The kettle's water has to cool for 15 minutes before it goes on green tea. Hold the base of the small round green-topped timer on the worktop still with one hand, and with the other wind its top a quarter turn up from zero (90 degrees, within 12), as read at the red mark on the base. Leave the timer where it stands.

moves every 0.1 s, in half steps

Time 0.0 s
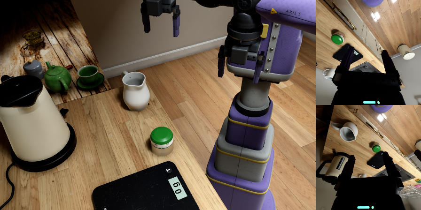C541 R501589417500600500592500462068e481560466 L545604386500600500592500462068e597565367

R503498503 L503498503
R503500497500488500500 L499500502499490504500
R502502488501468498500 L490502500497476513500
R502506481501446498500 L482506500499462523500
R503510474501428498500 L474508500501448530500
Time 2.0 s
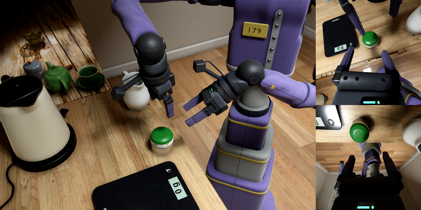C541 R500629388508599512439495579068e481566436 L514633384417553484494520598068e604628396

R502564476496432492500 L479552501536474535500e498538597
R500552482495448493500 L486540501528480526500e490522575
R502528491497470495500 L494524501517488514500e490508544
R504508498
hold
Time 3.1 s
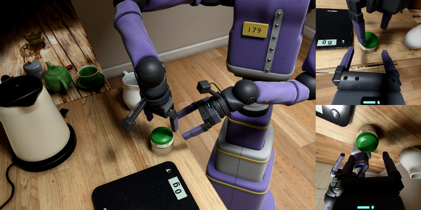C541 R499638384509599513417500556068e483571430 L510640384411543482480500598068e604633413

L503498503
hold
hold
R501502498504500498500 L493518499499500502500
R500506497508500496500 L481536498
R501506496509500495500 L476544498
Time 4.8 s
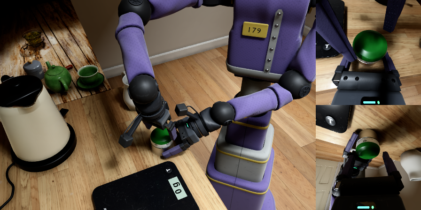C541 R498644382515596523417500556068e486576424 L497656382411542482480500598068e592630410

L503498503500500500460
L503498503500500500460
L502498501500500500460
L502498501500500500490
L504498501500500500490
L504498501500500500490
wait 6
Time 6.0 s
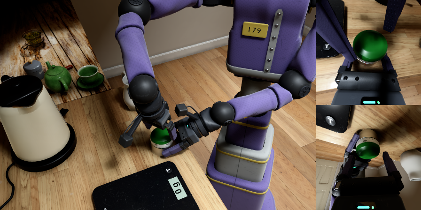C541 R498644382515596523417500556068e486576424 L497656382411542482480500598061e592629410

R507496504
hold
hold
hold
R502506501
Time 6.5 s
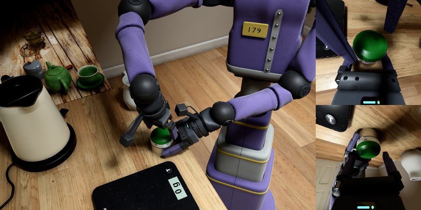C541 R499643383515596523417500556068e486576424 L497656382411542482480500598061e592629410

R499514502501498498500
R502516501
R503514503
R503510503
R502506501500500500460
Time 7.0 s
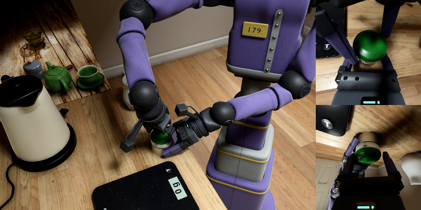C541 R498648383516596523416500555068e487578423 L497656382411542482480500598061e592630410

R502502501500500500460
R503498503499500502460
R503498503499500502490
R503498503500502500490
R503498503502512501490
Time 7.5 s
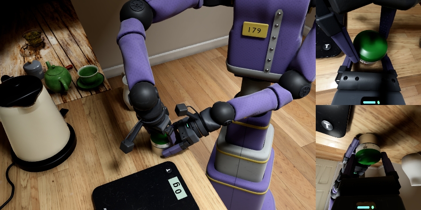C541 R498648382516596523417500555061e487579423 L497656382411542482481500598061e592629410

R503498503502524501500
R503498503500540500500
R503498503500552500500
R503498503502558501500e494492511
R504498501502560501500
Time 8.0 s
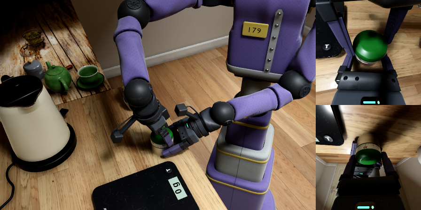C541 R498648382523596515445500583061e485578426 L497656382411542482481500598061e592629410

R504498501502560501500
R504498501500562500500
R503498503500562500500
R503498503502560501500
R504498501502562501500
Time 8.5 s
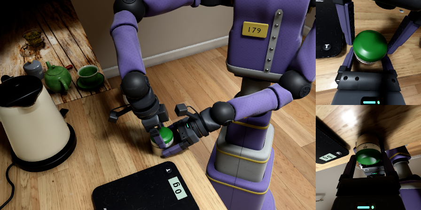C541 R498648382528596501495500600061e482577433 L497656382411542482481500598061e592629410

R504498501500562500500e493492518
R504498501500558500500
R503498500501556498500
R502498501501544498500
R503498503500530500500
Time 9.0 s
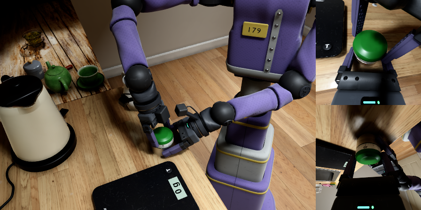C541 R498648382524596486550500586061e480576438 L497656382411542482481500598061e592630410

R503498503500516500500
hold
hold
R504498501500500500510 L502498501499500502510
hold
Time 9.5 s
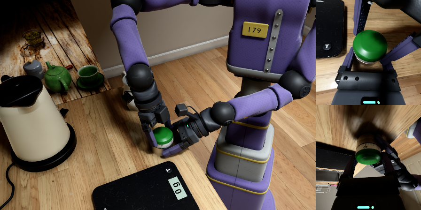C541 R498648382523596484556500583061e480576438 L497656382411542482481500598065e592630410

hold
hold
R503494503 L507496504
R502480504 L523490506
R501464506 L539480509
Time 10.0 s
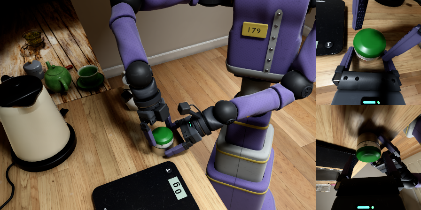C541 R498645382523596484556500583068e480575439 L500655382411542482481501598068e594631411

R504452508503502503500e496476507 L551470511
R508444512505502507500e499470507 L558464511e523504503
R511442515506500508500e501472508 L558462511502498501500e542514521
R513444513506500508500e501476506 L555462512e533516529
R513448513505500507500e502478504 L551464511e523510535
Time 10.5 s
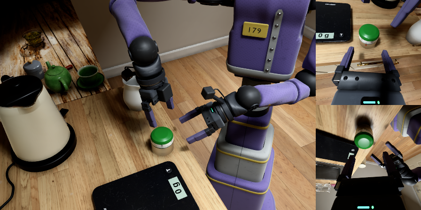C541 R500632385517598488557500582068e479568443 L513646385411542482480500598068e606634418

R511454512505500507500 L544468510e515504535
R506474508 L529482506e505502522
R505492504 L512492502
hold
hold
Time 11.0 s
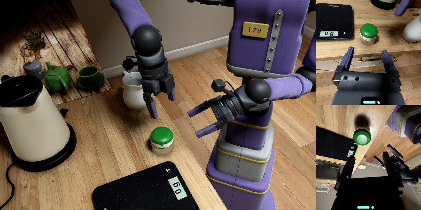C541 R501626386515598491557499582068e480565443 L519642386411542482480500598068e608635423

hold
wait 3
R502498501
hold
hold
hold
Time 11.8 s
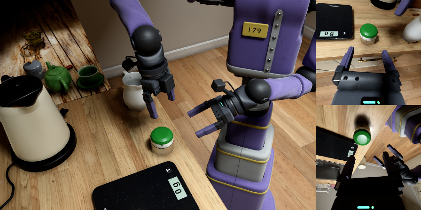C541 R501626386515598491557499582068e480565443 L519642386411542482480500598068e609635423

hold
hold
hold
hold
hold
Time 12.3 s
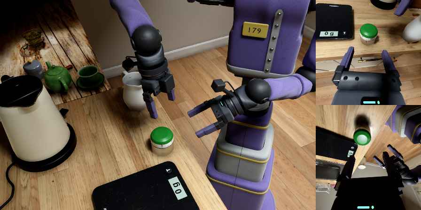C541 R501625386515598491557499582068e480565443 L519642386411542482480500598068e609635423

done
